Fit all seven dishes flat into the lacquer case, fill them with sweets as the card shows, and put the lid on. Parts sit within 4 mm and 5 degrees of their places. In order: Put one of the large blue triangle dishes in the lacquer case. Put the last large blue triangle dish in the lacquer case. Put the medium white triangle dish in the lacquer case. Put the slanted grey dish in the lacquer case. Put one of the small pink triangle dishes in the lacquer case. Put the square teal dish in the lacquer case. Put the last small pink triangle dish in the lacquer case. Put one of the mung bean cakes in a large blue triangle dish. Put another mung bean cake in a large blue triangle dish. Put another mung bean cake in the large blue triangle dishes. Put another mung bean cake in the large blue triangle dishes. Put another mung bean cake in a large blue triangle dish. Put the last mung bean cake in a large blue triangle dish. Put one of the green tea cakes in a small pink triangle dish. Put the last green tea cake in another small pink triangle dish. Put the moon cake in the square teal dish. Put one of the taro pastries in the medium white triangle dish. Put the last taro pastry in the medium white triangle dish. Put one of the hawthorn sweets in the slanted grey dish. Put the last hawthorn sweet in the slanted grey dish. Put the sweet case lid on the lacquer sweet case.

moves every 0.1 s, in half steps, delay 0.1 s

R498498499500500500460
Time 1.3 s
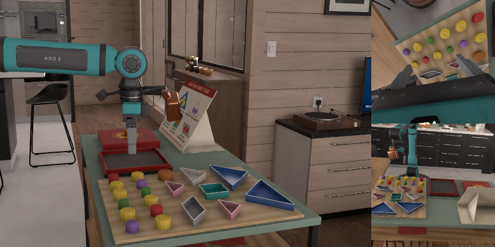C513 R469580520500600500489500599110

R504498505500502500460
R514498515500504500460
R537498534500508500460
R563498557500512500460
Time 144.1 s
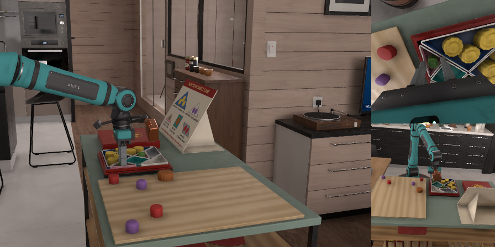C513 R449618596500600500470500595036

hold
hold
R500480497
R503464495
R529444484
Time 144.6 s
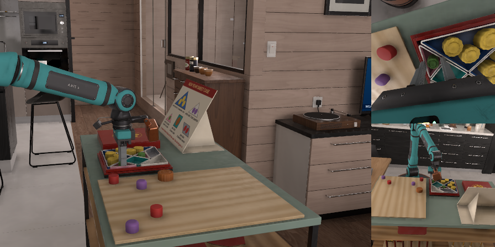C513 R449617596500600500470500595036

R562438468500500500523
R604450451
R633468437
R649486429
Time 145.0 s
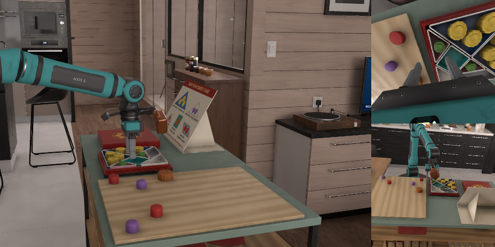C513 R463608590500600501470499595059

R649500429
R627510438
R599518450
R562522468
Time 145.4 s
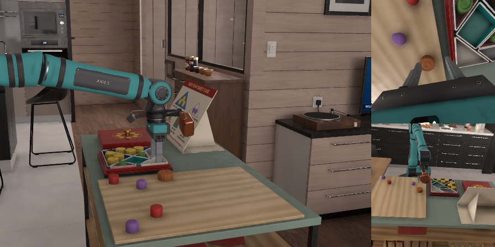C513 R483609581499600501470499595059

R533520482
R513512492
hold
R500500497
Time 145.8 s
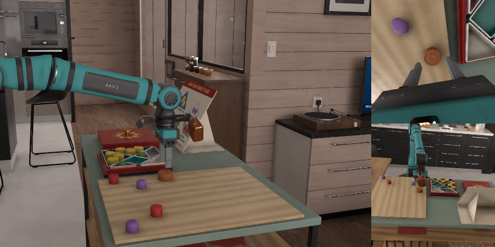C513 R489613578500600500470500595059

hold
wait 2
R498506496
R498516496
R498528496
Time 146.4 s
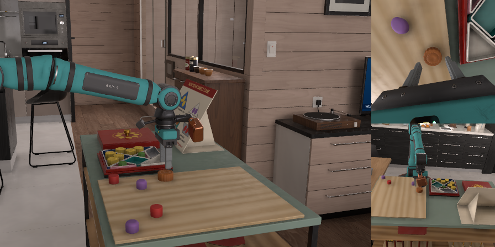C513 R489614578500600500470500595059

R498534499
R498530499
R498522499500500500497
R498514499
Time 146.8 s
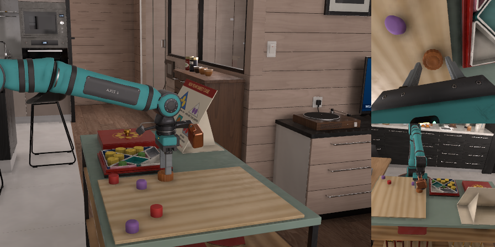C513 R489619578500600500470500595057

R498510499500500500497
hold
R500502497500500500497
hold
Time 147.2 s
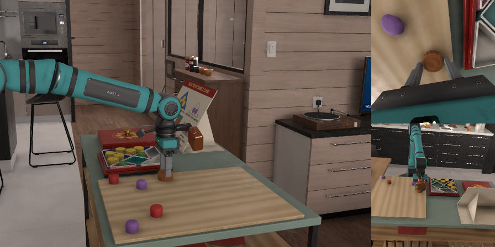C513 R489621578500600500470500595052

R500498497500500500497
hold
hold
R498498499500500500497
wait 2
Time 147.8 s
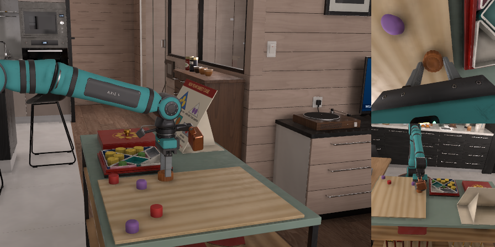C513 R489621578500600500470500595048

R498498499501500498497
hold
hold
R497498498500500500500
R497498498500500500497
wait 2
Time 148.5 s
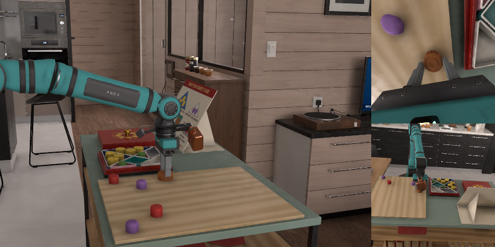C513 R489621578500600500470500595046

R500482497
R497462500
R482432514
R462414537
R429422569
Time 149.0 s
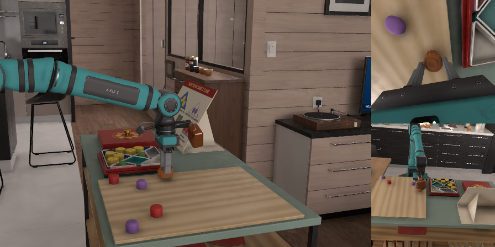C513 R488616578500600500470500595046

R403444598
R387470614
R385490617
R399502600
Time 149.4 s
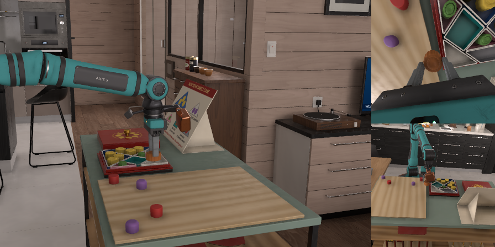C513 R473606594501600500470500595046

R419510580
R447514551
R469516530
hold
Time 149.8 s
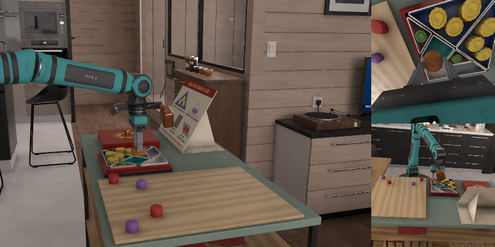C513 R461608607501600500470501595046

hold
hold
hold
R497510498
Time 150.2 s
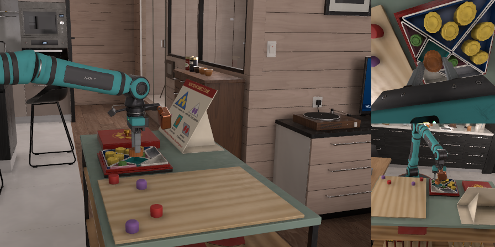C513 R460609608500600500470500595046

R497522498
R497536498
R498540499
R498536499
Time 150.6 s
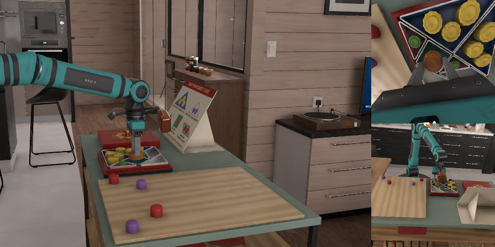C513 R460614608500600500470500595046

R498528499500500500514
R497516498
hold
hold
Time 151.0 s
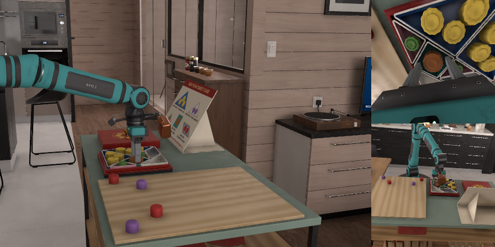C513 R460618608500600500470500595060

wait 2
R500482497
R500468493
R505448472500496500500
R511440439500492500497
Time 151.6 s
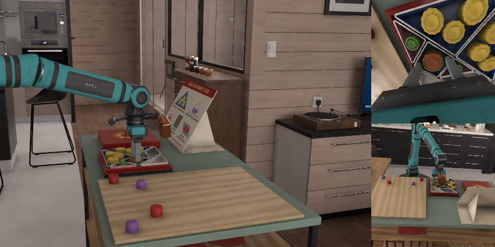C513 R460616608500600500470500595060

R519448398500486500500
R527462365500482500500
R531480343500478500497
R533492337500476500500
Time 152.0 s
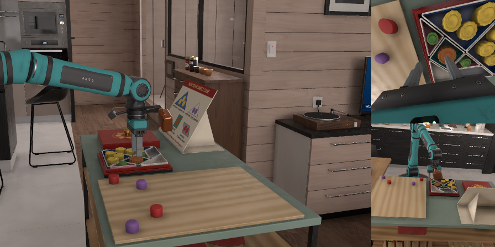C513 R463608592500600500462500593054

R531500338500476500497
R530506347500478500500
R524514373498482499497
R519520401498486499500
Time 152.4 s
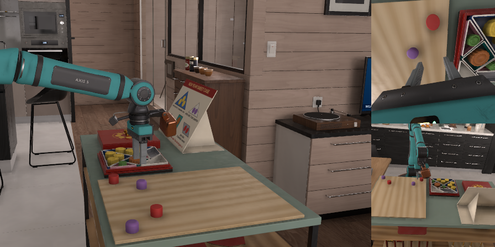C513 R468609567500600501451499587048

R511522439498490499497
R505520465
R502512484498498499497
hold
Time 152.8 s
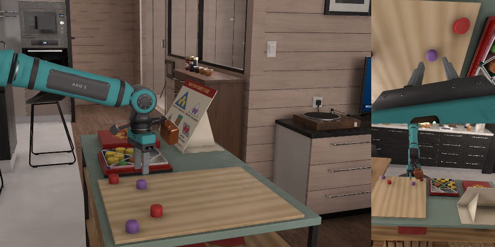C513 R471612557500600501446499584042

hold
hold
R497506500
R497516500
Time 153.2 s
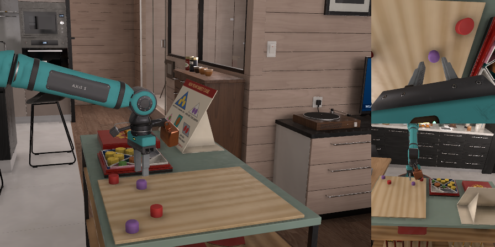C513 R471613556500600500446500584042

R497528500
R499534502
R500528500
R498522499500500500497
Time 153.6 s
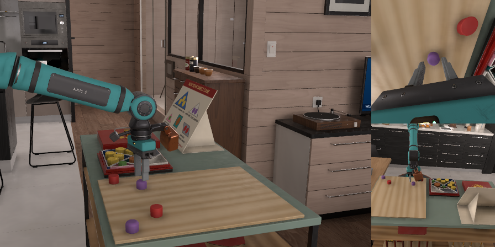C513 R471618557500600500446500584042

R498514499
R498512499
R498506499500500500497
hold
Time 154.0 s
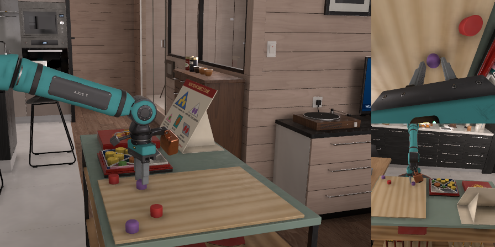C513 R470621557500600500446500584036

R498498499500500500497
hold
R498498499500500500497
hold
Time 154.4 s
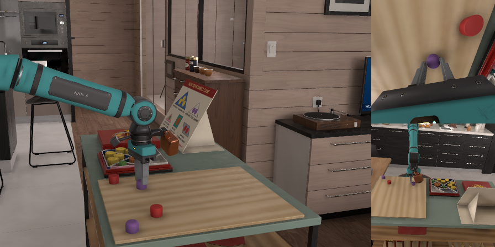C513 R470621557500600500446500584031

R498498499500500500497
hold
hold
R498498499501500498497
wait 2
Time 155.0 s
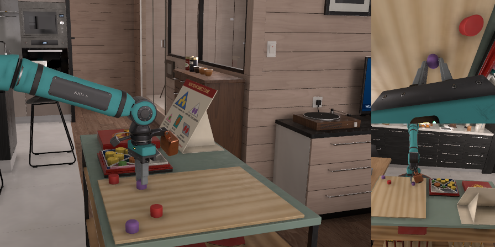C513 R470621557500600500446500584028

hold
R498484499500500500497
R499466502
R500440514
R502422536
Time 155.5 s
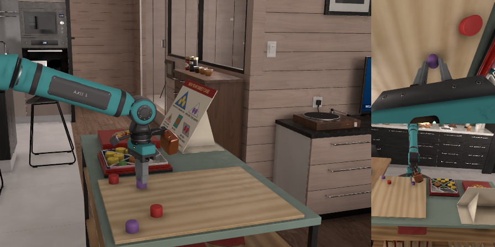C513 R471619557500600500446500584026

R507424576
R513440617
R516464646
R517484659
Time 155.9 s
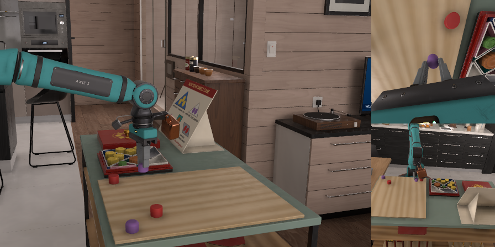C513 R472608566501600500446500584026

R516496656
R513502647502500501500
R511508623
R507512593
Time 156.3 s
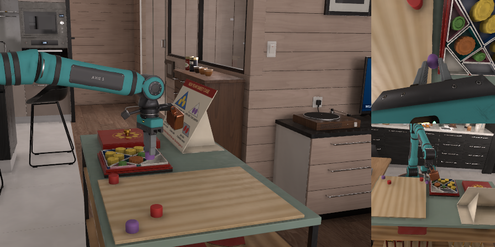C513 R475607594500600499446501584026

R505514558
R501512533
R501508513
hold
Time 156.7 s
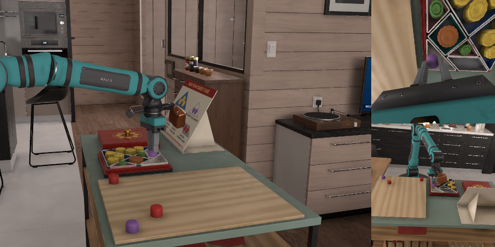C513 R476609604500600500446500584026

hold
hold
R498510499
R498522499
R498536499
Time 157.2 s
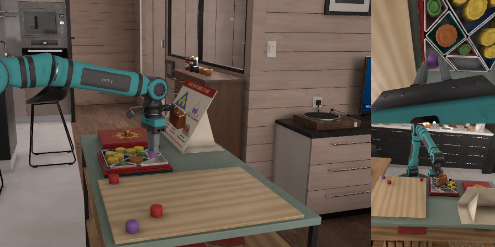C513 R476610605500600500446500584026

R498540499
R500536497
R500528497500500500515
R498516496
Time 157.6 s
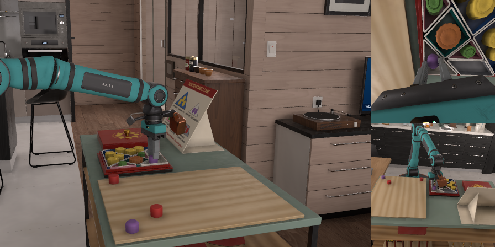C513 R476617605500600500446500584026

hold
hold
hold
hold
R498484499
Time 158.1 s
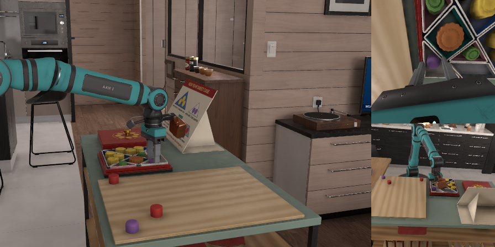C513 R476618605500600500446500584041

R499468494
R498448472
R497438439
R495446396
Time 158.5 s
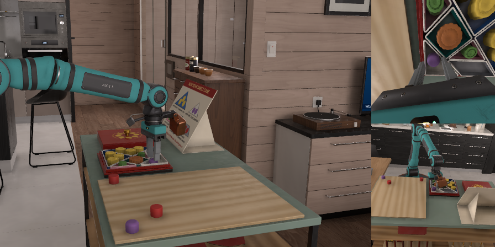C513 R476614603500600500446500584041

R494460363
R493480341
R493490333
R494496329
